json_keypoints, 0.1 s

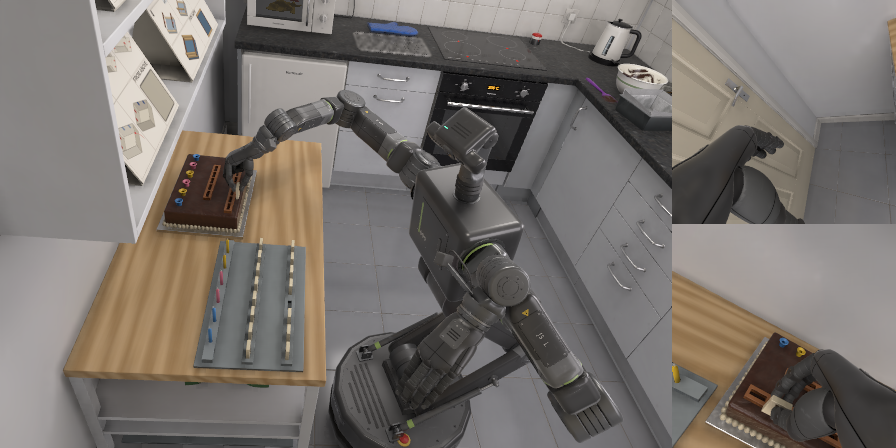R 567 -330 133, 9 19 -98, 96 -27 4, 3, tips 15 38 124, 24 55 125, 6 56 125, -10 42 56, -22 42 51. L 343 432 258, 0 -1 -100, -91 -42 0, 96, tips 15 12 123, 21 -106 124, 4 -106 125, -13 -107 122, -28 -104 102. Base. Camera 726 831 999, -30 -71 -64, -95 28 12
{"right": {"points": [555.8, -353.2, 249.9, 555.7, -327.0, 132.2, 577.9, -333.3, 133.0], "thumb": [15.2, 37.5, 124.3], "index": [24.0, 55.5, 125.3], "middle": [6.3, 55.7, 125.5], "ring": [-10.0, 42.0, 56.2], "little": [-21.7, 41.5, 50.9]}, "left": {"points": [342.5, 433.0, 378.3, 290.0, 407.4, 258.5, 395.1, 456.4, 258.0], "thumb": [15.1, 12.0, 123.1], "index": [21.1, -105.7, 124.2], "middle": [4.0, -106.2, 125.3], "ring": [-12.5, -106.9, 121.5], "little": [-28.1, -104.4, 102.2]}, "base": [0.0, 0.0, 0.000]}

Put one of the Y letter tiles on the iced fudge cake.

{"right": {"points": [568.1, -409.8, 256.1, 569.9, -384.3, 138.5, 589.1, -389.7, 139.3], "thumb": [17.0, 52.4, 118.7], "index": [22.5, 48.4, 122.5], "middle": [5.7, 48.2, 121.7], "ring": [-10.4, 41.5, 56.9], "little": [-21.3, 41.1, 51.7]}, "left": {"points": [342.6, 433.0, 378.7, 290.1, 407.4, 258.9, 395.3, 456.3, 258.4]}, "base": [0.0, -0.1, 0.000]}
